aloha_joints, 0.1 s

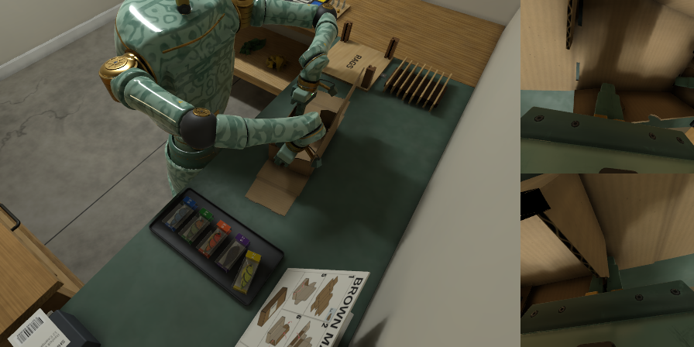R joints 109 8 -111 71 153 -105 82, 496 -43 18, -37 -6 -93, 15 -99 0, 2. L joints 89 48 -79 120 115 -96 107, 448 134 37, 3 -27 -96, 11 -96 27, 0. Torso joints 237. Base. Camera 817 -554 817, -35 45 -82, 79 62 0
[1.550, 0.830, -1.385, 2.093, 2.004, -1.669, 1.861, 0.00, 1.899, 0.134, -1.945, 1.236, 2.676, -1.841, 1.430, 0.02, 0.237, 0.000, 0.000, 0.000]

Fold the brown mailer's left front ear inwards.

[1.547, 0.832, -1.382, 2.091, 2.011, -1.665, 1.852, 0.00, 1.873, 0.111, -1.958, 1.174, 2.731, -1.878, 1.430, 0.00, 0.236, 0.000, 0.000, 0.001]
